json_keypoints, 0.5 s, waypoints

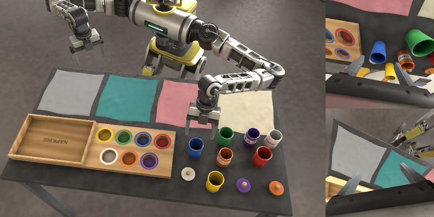R 341 -200 172, 0 0 -100, -87 50 0, 110. L 411 377 121, 35 12 -93, -33 95 0, 85. Base. Camera 902 507 1003, -49 -29 -82, -51 86 0
{"right": {"points": [340.1, -199.9, 292.1, 397.0, -232.2, 172.3, 284.2, -167.6, 171.8]}, "left": {"points": [368.6, 363.1, 232.8, 393.8, 426.8, 121.2, 428.0, 327.5, 121.7]}, "base": [0.0, 0.0, 0.000]}

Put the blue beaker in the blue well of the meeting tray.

{"right": {"points": [340.0, -200.0, 292.1, 397.0, -232.3, 172.4, 284.2, -167.6, 171.9]}, "left": {"points": [399.9, 367.6, 169.1, 425.5, 431.1, 57.4, 459.1, 331.6, 57.9]}, "base": [-0.1, 0.0, 0.000]}
